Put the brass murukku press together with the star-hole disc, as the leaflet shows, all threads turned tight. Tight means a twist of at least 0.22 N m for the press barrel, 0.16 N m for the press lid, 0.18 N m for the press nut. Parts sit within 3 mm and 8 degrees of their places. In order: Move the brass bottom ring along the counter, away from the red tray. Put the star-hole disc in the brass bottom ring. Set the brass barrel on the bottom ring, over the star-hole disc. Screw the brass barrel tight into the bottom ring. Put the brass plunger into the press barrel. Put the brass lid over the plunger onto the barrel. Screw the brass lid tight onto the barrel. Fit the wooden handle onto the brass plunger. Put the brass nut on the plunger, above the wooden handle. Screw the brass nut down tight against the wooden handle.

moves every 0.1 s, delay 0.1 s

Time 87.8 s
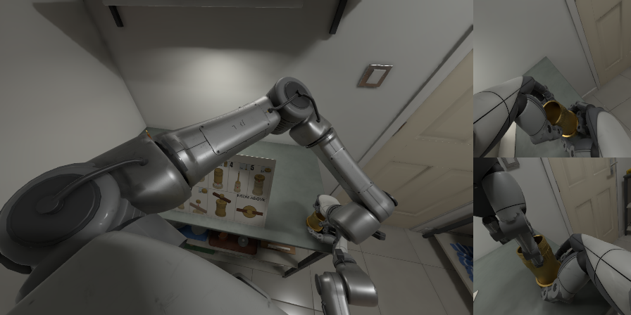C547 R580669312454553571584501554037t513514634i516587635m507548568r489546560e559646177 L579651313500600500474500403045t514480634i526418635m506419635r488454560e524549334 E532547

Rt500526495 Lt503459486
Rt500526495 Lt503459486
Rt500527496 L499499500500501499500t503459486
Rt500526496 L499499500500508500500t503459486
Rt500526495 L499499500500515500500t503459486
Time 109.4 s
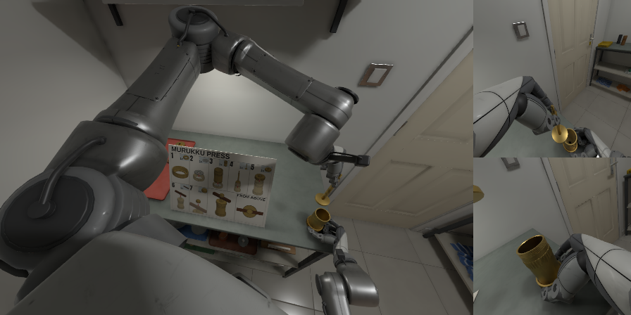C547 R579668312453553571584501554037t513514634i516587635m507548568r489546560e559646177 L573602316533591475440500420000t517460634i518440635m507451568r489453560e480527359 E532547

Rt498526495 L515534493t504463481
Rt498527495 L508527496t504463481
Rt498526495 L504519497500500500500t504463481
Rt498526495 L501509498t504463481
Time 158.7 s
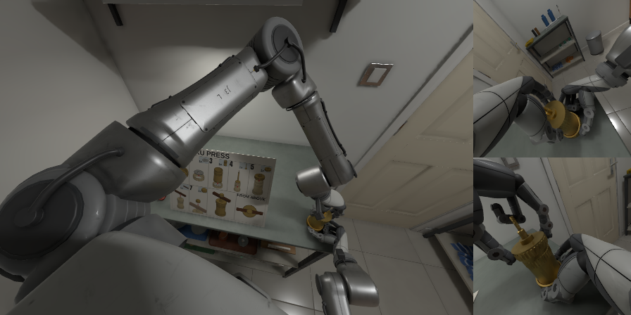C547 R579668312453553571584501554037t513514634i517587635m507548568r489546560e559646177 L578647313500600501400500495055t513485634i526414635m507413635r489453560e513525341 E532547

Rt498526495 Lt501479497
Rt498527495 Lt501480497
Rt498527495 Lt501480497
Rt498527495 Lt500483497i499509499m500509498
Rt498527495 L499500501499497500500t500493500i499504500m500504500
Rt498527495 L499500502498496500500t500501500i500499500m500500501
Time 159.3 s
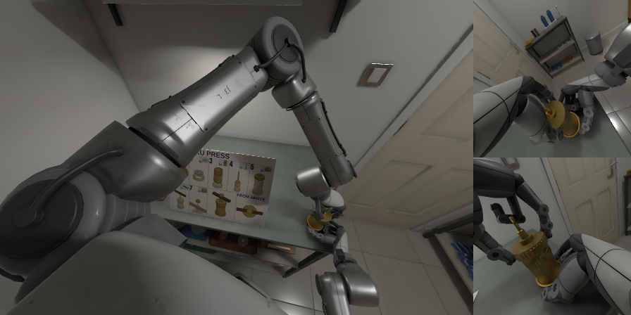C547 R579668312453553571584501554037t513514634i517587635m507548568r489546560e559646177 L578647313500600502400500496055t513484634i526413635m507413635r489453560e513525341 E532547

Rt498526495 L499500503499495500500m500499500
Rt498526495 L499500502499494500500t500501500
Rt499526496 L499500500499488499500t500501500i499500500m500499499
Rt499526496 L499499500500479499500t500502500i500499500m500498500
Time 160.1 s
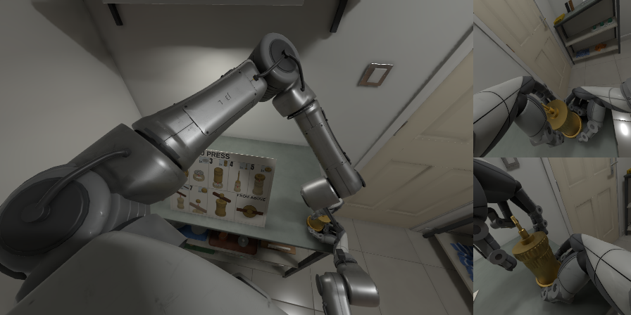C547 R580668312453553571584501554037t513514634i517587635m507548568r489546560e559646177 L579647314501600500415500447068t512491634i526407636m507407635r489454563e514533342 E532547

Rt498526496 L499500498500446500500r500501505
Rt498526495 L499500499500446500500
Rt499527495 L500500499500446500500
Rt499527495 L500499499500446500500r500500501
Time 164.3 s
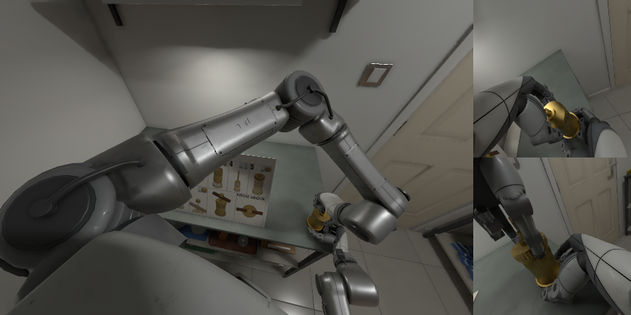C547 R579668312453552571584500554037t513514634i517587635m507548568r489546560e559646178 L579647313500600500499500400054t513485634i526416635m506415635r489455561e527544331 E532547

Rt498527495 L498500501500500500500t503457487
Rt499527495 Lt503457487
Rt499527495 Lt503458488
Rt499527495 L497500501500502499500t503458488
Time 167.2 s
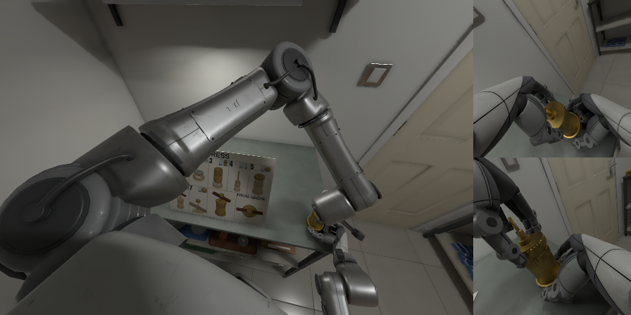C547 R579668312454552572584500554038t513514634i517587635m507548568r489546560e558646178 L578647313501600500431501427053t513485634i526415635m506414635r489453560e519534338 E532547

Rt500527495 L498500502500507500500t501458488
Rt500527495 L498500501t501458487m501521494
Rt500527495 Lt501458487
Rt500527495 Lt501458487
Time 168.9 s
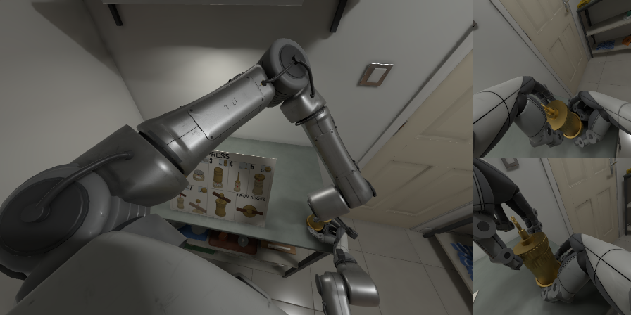C547 R579668312453553571584501554037t513514634i517587635m507548568r489546560e559646177 L578647314501600501425501434061t512489633i526411636m507411635r489453560e518533338 E532547

Rt499527495 Lt499504500i500494500r500503507
Rt499527495 Li500499500m500498500r500501506
Rt499527495 Lt500499500i500502500m500501500r500500504
Rt499527495
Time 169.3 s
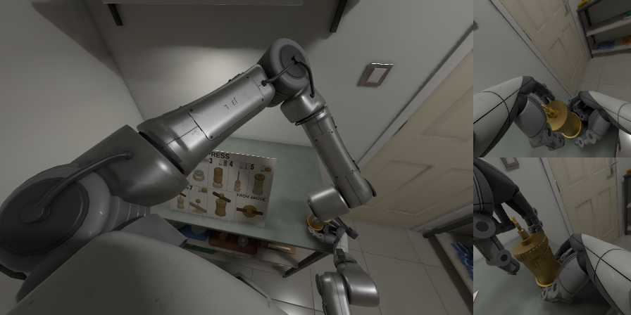C547 R580668312453553571584501554037t513514634i517587635m507548568r489546560e559646177 L578647314501600501425501434074t511494634i526404636m507404635r489457569e518533338 E532547

Rt499527495
Rt499527495 Lm500501500r500500501
Rt499527495
Rt499527495 L499495499
Rt499527495 L499484499
Rt499527495 L498470500
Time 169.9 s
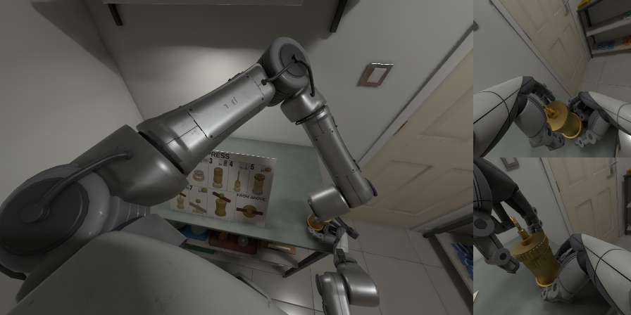C547 R579668312453553571584501554037t513514634i517587635m507548568r489546560e559646177 L578646314501600501425501434072t511494634i526405636m507405635r489457571e518532338 E532547

Rt499527495 L498456502499500500500
Rt499527495 L496447504
Rt499527495 L491443512497498499500
Rt499527495 L484443520495495498500
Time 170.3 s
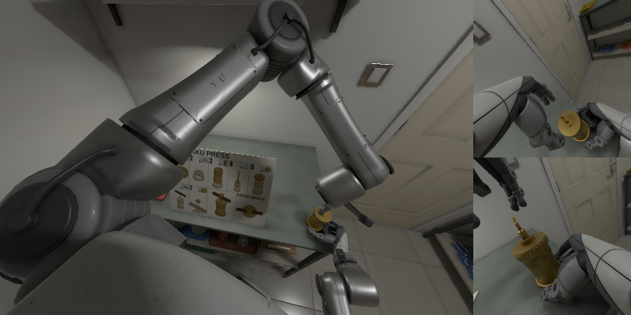C547 R579668312453552571584501554037t513514634i517587635m507548568r489546560e559646177 L577627315501600500425501433072t511494633i526405636m507405635r489456571e512518339 E532547

Rt499527495 L475448528494491497500e449462515
Rt499527495 L467455533494488497500
Rt499527495 L461462536493487497500
Rt499527495 L457467538493486497500
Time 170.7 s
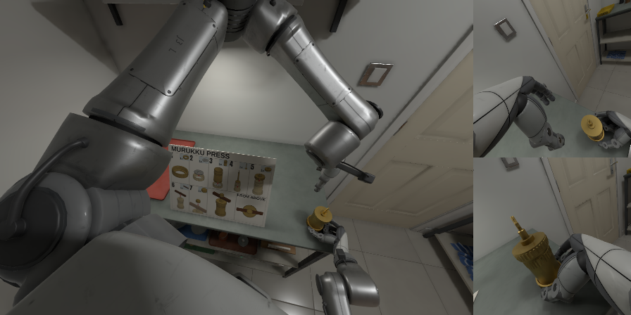C547 R580668312453553571584501554037t513514634i517587635m507548568r489546560e559646177 L567606327507599492435498424072t511494633i526405636m507405635r489456571e492502345 E532547

Rt499527495 L453473539493486496500e431488513
Rt499527495 L450478538494486496500e431492509
Rt499527495 L448482537495486496500e430497506
Rt499527495 L448485536495487496500e430502502
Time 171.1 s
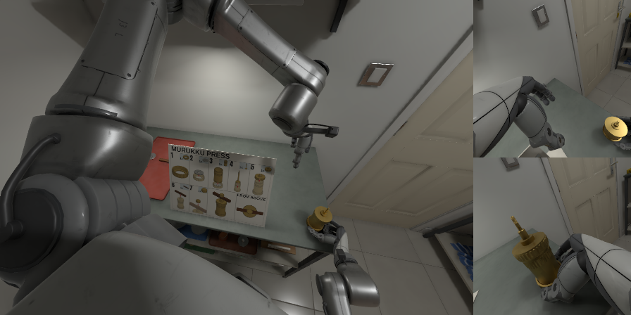C547 R580668312453553571584501554037t513514634i517587635m507548568r489546560e559646177 L548595342515598485452494413072t511494634i526405636m507405635r489456571e463496350 E532547

Rt499527495 L446489536496488496500e432506497
Rt499527496 L445492535497488496500
Rt499527496 L445494533498488496500
Rt499526495 L445497533499489497500
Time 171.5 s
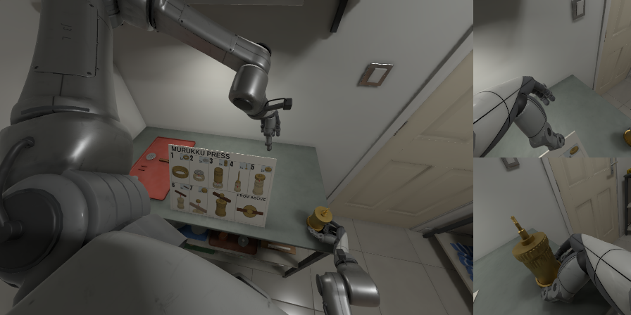C547 R580668312453553571584501554037t513514634i517587635m507548568r489546560e560646177 L523590359526595483470492405072t511494634i526405636m507405635r489456571e425500348 E532547

Rt499526495 L445499532500490497500e441515482
Rt499526495i503472495 L444501530500490497500e445516478
Rt499526496 L444502529501491498500e448519476
Rt499526496 L444504529502492498500e452521474
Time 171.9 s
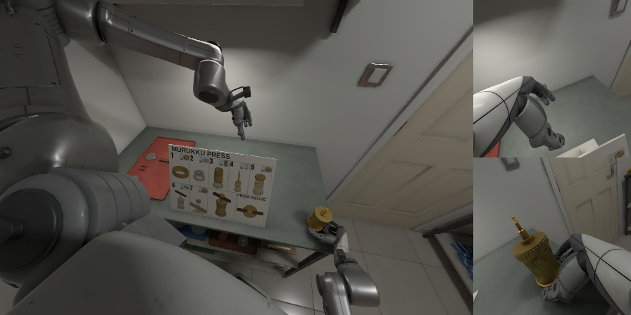C547 R580668312453553571584501555037t513515634i517588635m507548568r489546560e560646177 L503591371532594487482492402072t511494634i526405636m507405635r489456571e406505342 E532547

Rt499526495 L445506528503492499500e456524474
Rt499526495 L445508526503493500500
Rt499526495 L444510526503494501500
Rt499526495 L444511525504495501500
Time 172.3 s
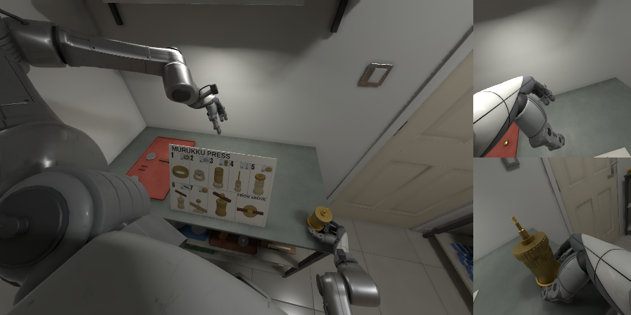C547 R580668312453553571584501555037t513515634i517588635m507548568r489546560e561646177 L476594386535594494493497400072t511494634i526405636m507405635r489456571e383517327 E532547

Rt499525495 L444513523505497502500
Rt499525495 L445516522505498503500
Rt499525495 L445518521504498504500
Rt499525496 L446520520504499505500
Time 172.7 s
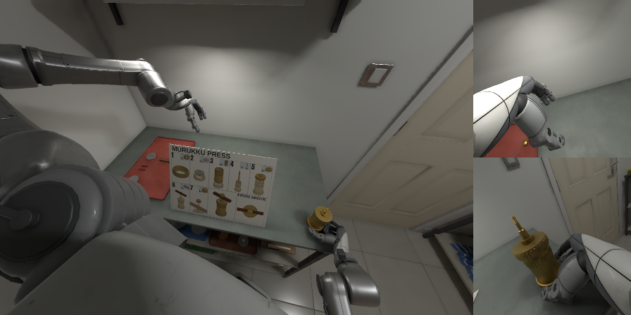C547 R580668312453553571584501555037t513515634i517588635m507548568r489546560e561646177 L455600395532595501496502400072t511494634i526405636m507405635r489456571e375522319 E532547

Rt499525496 L446523518503499505500
Rt499525496 L447526516502499506500
Rt499525496 L448529514502499507500
Rt499525496 L450532512502500508500
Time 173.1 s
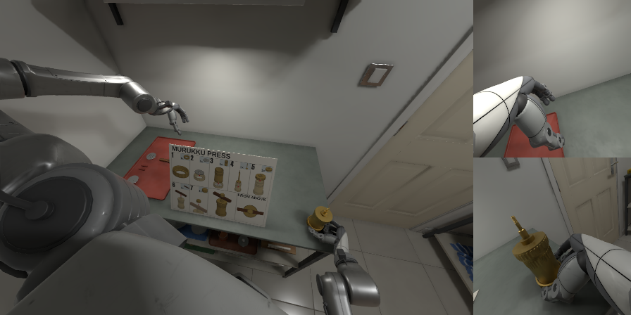C547 R580668312453553571584501555037t513515634i517588635m507548568r489546560e561646177 L432611403525597504497505400072t511494634i526405636m507405635r489456571e372525314 E532547

Rt499526496 L453537509500500509500
Rt499526496 L456541505499499509500
Rt499525496 L461545501499500509500
Rt499526495 L467549497498500509500e512509524
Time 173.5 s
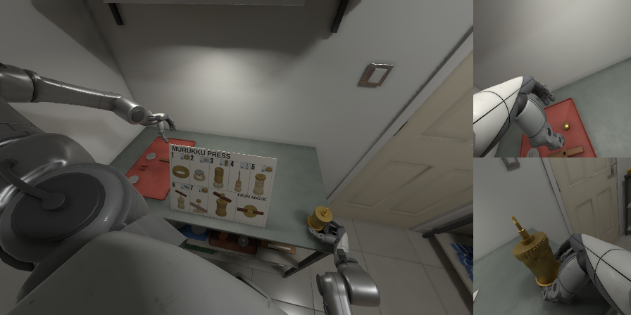C547 R580668312453553571584501555037t513515634i517588635m507548568r489546560e561646177 L410630406511599503496504400072t511494634i526405636m507405635r489456571e376525321 E532547

Rt499526495 L476550494498500508500e514514526
Rt499526495 L483552490498500506500e515518527
Rt499525496 L492543492499500504500e513519523
Rt499525496 L497533494499499503500
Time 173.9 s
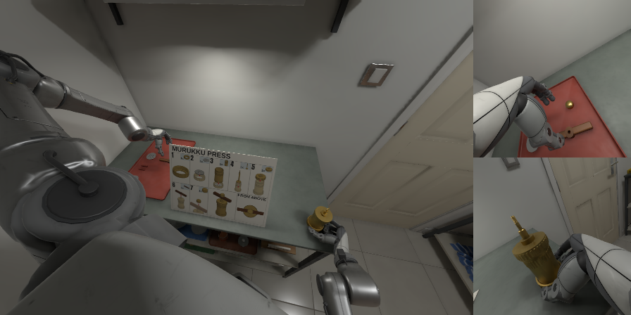C547 R580668312453553571584501555037t513515634i517588635m507548568r489546560e561646177 L402649404503600501495501400072t511494634i526405636m507405635r489456571e380530328 E532547

Rt499526495 L500526495
Rt499526495 L501519497500500502500
Rt499526495 L501509498
Rt499525496i502471494
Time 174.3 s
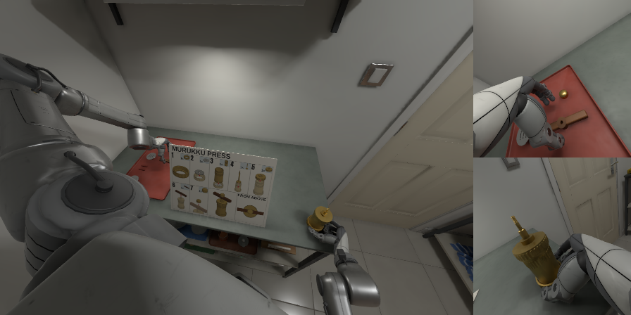C547 R580668312453553571584501555037t513515634i517588635m507548568r489546560e561646177 L402660402501600500496500400072t511494634i526405636m507405635r489456571e382538333 E532547

Rt499525496 L501498499
Rt499526496
Rt499526496
Rt499526496
Rt499526495 L502499498
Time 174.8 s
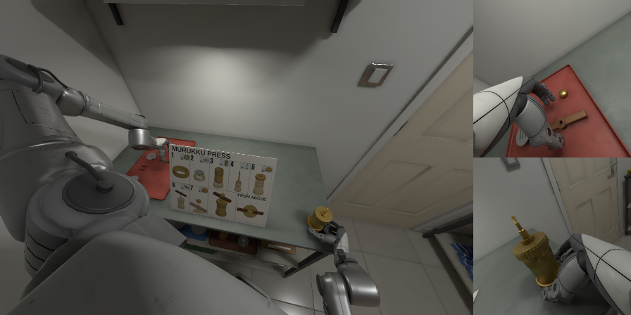C547 R580668312453553571584501555037t513515634i516588635m507548568r489546560e561646177 L402660402500600500496500400072t511494634i526405636m507405635r489456571e382538333 E532547

Rt499526495
Rt499526495
Rt499526496 L501498499
Rt499526496
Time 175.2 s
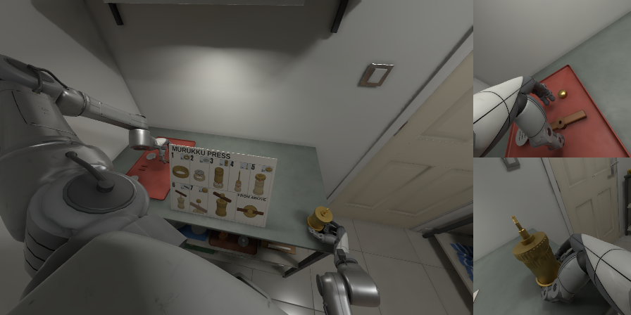C547 R580668312453553571584501555037t513515634i516588635m507548568r489546560e561646177 L402660402500600500496500400072t511494634i526405636m507405635r489456571e382537333 E532547

Rt499526495 Lt500498501
Rt499526495 L500501497t501495501i500503500m500504500
Rt499526495 L499503494500499500500t501492500i500507500m500507500
Rt499526495 L498505494t502490500i500509500m500510500
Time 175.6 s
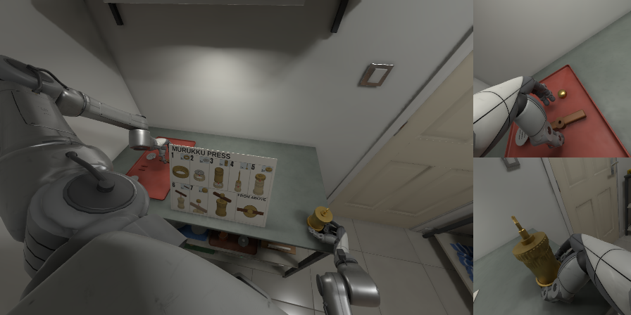C547 R580668312453553571584501555037t513515634i516588635m507548568r489546560e561646177 L402661401500600500496500400063t512489634i526409636m507409636r489456571e382538333 E532547

Rt499526495 L498508494501499500500t502490500i500510500m500511500
Rt498526495 L500509496t501491500i500510500m500505500
Rt498526495 L501509497t500497500i500505500m500505500
Rt498526496 L500507499t500497500i500504500m500504500
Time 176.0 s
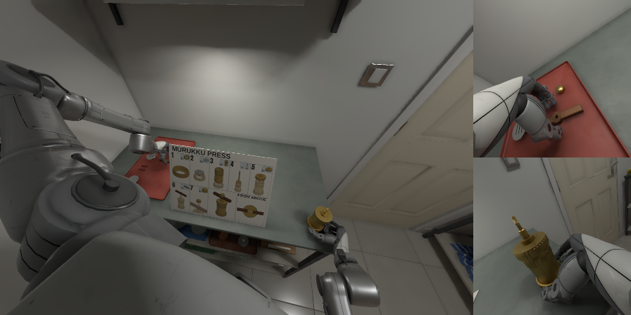C547 R580668312453553571584501555037t513515634i516588635m507548568r489546560e561646177 L402664400501600500497500400043t514478634i526420636m507418636r489456571e381540333 E532547

Rt498526495 L501506499t500498499i500503499m500503499
Rt498526495 L500503499t501489498i499507499m500505498r500500498
Rt498526495 Lt500499500i500501500m500501500r499500500
Rt498526495 Lt500496500i500502500m500503500r500500499
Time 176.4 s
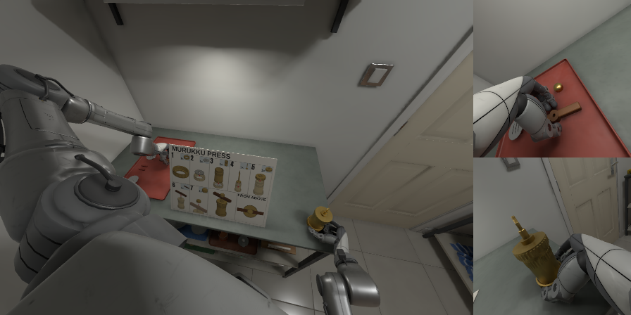C547 R580668312453553571584501555037t513515634i516588635m507548568r489546560e561646177 L402666400501600500497500400031t515472633i525426635m507424634r489456570e382542334 E532547

Rt498526495 Lt499504501i500497500m500498501r500500501
Rt498526495 Lt500502500i500499500m500499500
Rt498526495 Lt500499500i500503500m500502500
Rt498526495 Lt501496500i500504500m500504500
Rt498526495 Li500504500m500504500
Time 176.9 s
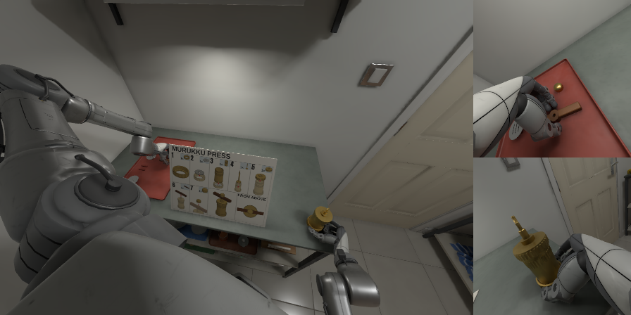C547 R580668312453553571584501555037t513515634i516588635m507548568r489546560e561646177 L402666400500600500497500400031t515473634i525426635m507425635r489456571e382542334 E532547

Rt498526495 Lt500497500i500504500m500504500
Rt498526495 Lt500497500i500504500m500504500
Rt498526495 Li500504500m500504500
Rt498526495 Lt500497500i500504500m500504500
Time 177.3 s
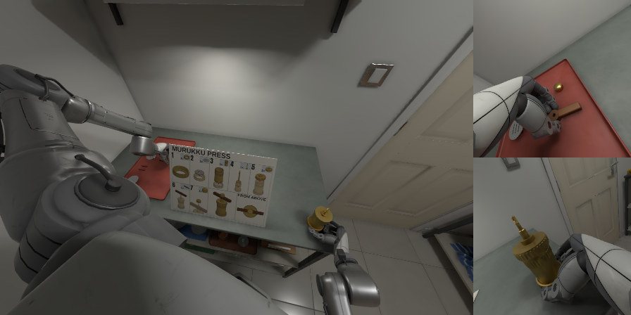C547 R580668312453553571584501555037t513515634i516588635m507548568r489546560e561646177 L402666400500600500497500400022t515469634i525431635m507430635r489456571e382542334 E532547

Rt498526495 Lt500497500i500504500m500504500
Rt498526495 Lt500501500i500504500m500504500
Rt498526495 Lt500497500i500501500m500501500
Rt498526495 Lt501491498i499502499m500502499r500500498
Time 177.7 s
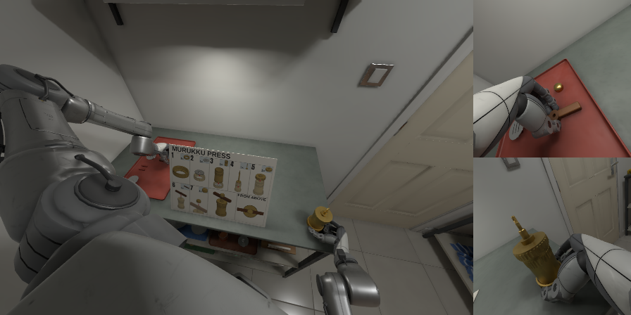C547 R580668312453553571584501555037t513515634i516588635m507548568r489546560e561646177 L402666400500600500497500400019t515469634i526435635m507434635r489456571e382542334 E532547

Rt498526495 Lt501485496i499504498m500504498r500500497
Rt498526495 L501492500t501486496i499505498m500505497r500500497
Rt497526495 L501481502t501486496i499508498m500507497r500500497
Rt497526495 L503469510502500499500t501487496r500500497
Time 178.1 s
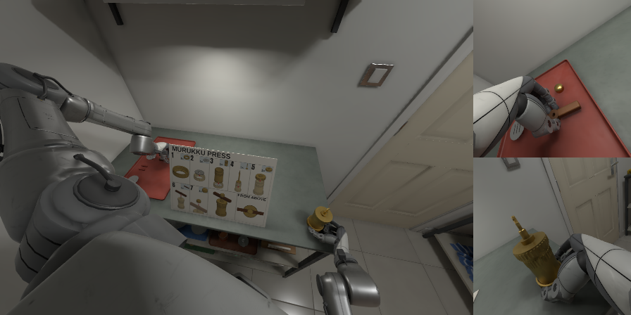C547 R580668312453553571584501555037t513515634i516588635m507548568r489546560e561646177 L402664400500600500497500400016t516466634i525434635m507433635r489456568e382542333 E532547

Rt497526495 L508461521503500498500t501487497r500500497
Rt497526495 L516457528505500496500t501487497i499507498r500499497
Rt497525495 L526454530506500494500t501487496r500499497
Rt497526495 L535455525506500494500t501486496r500499497
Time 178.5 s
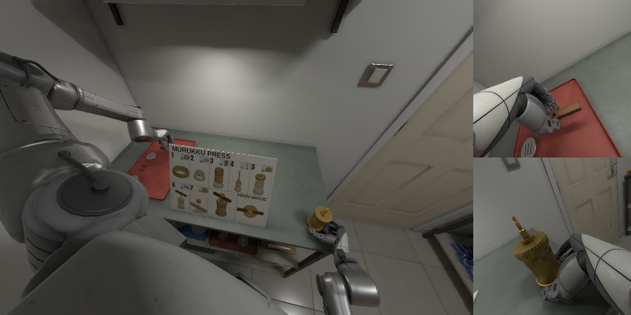C547 R580668312453553571584501555037t513515634i516588635m507548568r489546560e561646177 L408646412506600507498507400016t516466634i526435635m507433635r489456563e382532331 E532547

Rt497526495 L543456519506500493500t501486496
Rt497526495 L548459512505501493500t501487496r500499498
Rt497526495 L551461506504501493500t501487496
Rt497526495 L554464501503502494500t501487496r500498499e505492503
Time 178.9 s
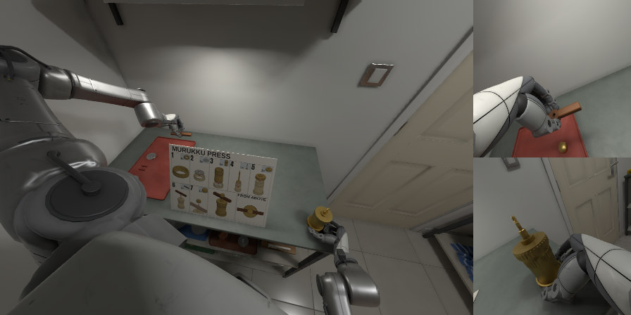C547 R580668312453553571584501555037t513515634i516588635m507548568r489546560e561646177 L425630418514598513498514401016t516466634i526435635m507433635r489455561e382529330 E532547

Rt497526495 L556466496503503494500t501487496e507493505
Rt497526495 L558468492502503495500t501487496
Rt497526495 L557471489501504495500t501487496
Rt497526495 L557474486500504496500t501487496
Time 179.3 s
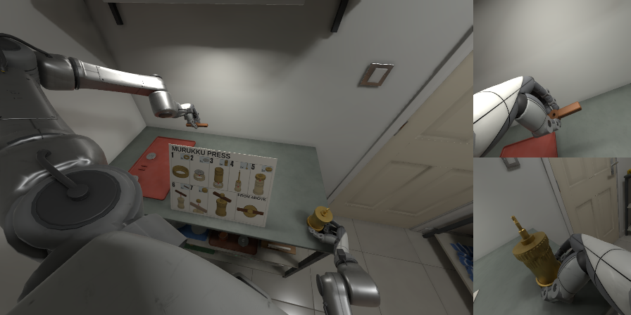C547 R580668312453553571584501555037t513515634i516588635m507548568r489546560e560646177 L452615416523596516495518402016t516466634i526435635m507433635r489453560e384526333 E532547

Rt497526495 L558476483499505496500t501487496
Rt497526495 L559478479499505497500t501487496
Rt497526495i504471494 L559479477499505498500t501487496
Rt497526495 L558481475498505499500t501487496e522496519
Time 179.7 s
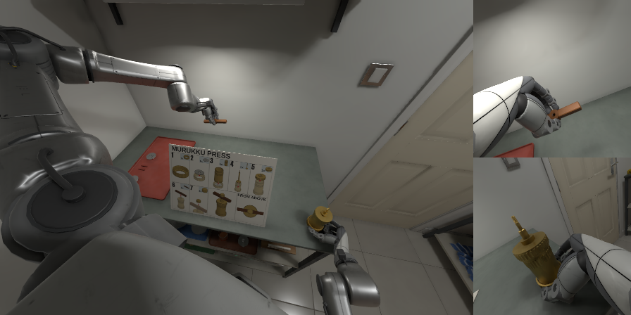C547 R580668312453553571584501555037t513515634i516588635m507548568r489546560e560646177 L474606409528595514490517402016t516466634i526435635m507433635r489453560e389526337 E532547

Rt497526495 L558483473497506499500t501487496e527495521
Rt496526495 L558485471497506500500t501487497e530496522
Rt497526495 L557488469497506500500t501487497e533498522
Rt497526495i502471494 L556490466497506501500t501486496e537497522
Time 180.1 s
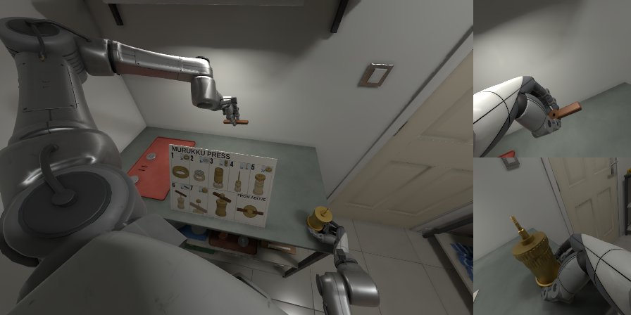C547 R580668312453553571584501555037t513515634i518588635m507548568r489546560e560646177 L498600398529595508482513403016t516466634i526435635m507433635r489453560e399524345 E532547

Rt497526495 L556491465498506502500t501486496
Rt497526495 L555493463498506503500t501486496
Rt497526495 L554495461497506503500t501486496
Rt497526495 L553497460497506504500t501486496e555496518
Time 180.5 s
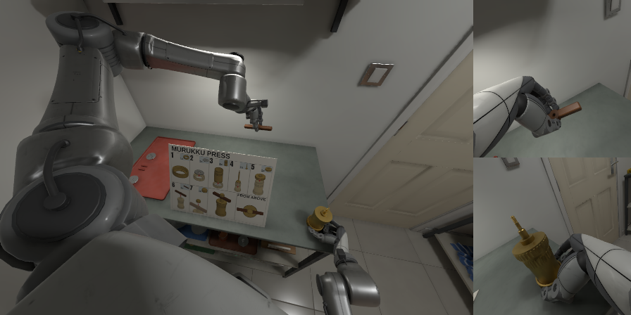C547 R580668312453553571584501555037t513515634i517588635m507548568r489546560e560646177 L521597383526596502473509404016t516466634i526435635m507433635r489453560e416523354 E532547

Rt497526495 L551500458498506504500t501486496
Rt497526495 L550502457499506505500t501486496
Rt497526495 L549505455499505505500t501486496
Rt497526495 L548508454499505505500t501486496
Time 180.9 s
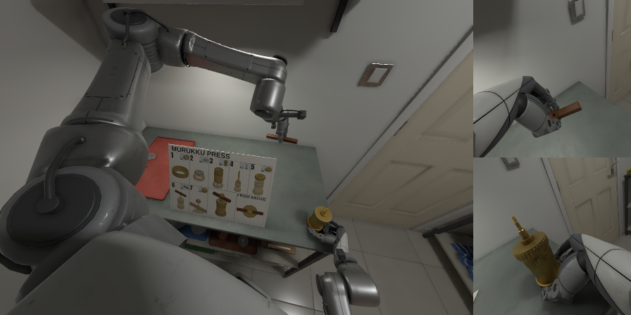C547 R580668312453553571584501554037t513515634i517588635m507548568r489546560e560646177 L543598365519598497465504406016t516466634i526435635m507433635r489453560e439522361 E532547

Rt497526495 L545511452500506505500t501486496e567502499
Rt497526495 L542514451501506506500t501486496
Rt497526495 L540517450501506506500t501486496
Rt497526495 L537521450501505505500t501486496
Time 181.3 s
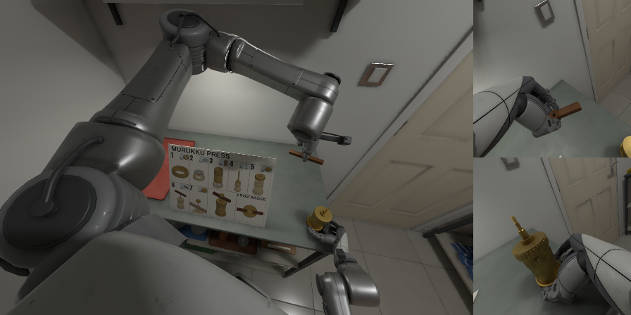C547 R580668312453553571584501554037t513515634i517588635m507548568r489546560e559646177 L561603345511599496457501410016t516466634i526435635m507433635r489453560e468523361 E532547

Rt497526495 L534524450501505505500t501486496
Rt497526495 L529528452502505504500t501486496
Rt498526495 L523530456502504503500t501486496
Rt498526495 L517530463502503503500t501486496
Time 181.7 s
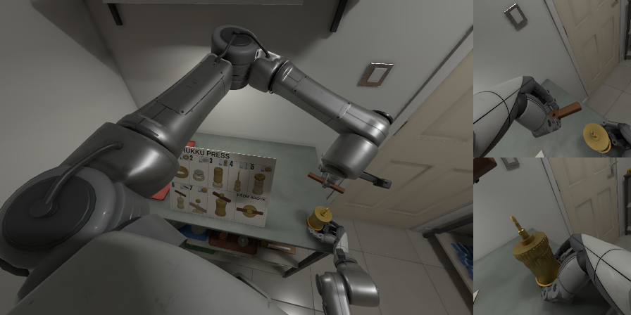C547 R579668312453553571584501554037t513515634i517588635m507548568r489546560e559646177 L574614325503600498451500413016t516466634i526435635m507433635r489453560e494529354 E532547

Rt498526495 L511528471501502502500t501486496
Rt498526495 L506525480501501501500t501486496
Rt498526495 L502521488t501486496
Rt498526495 L500513495t501486496
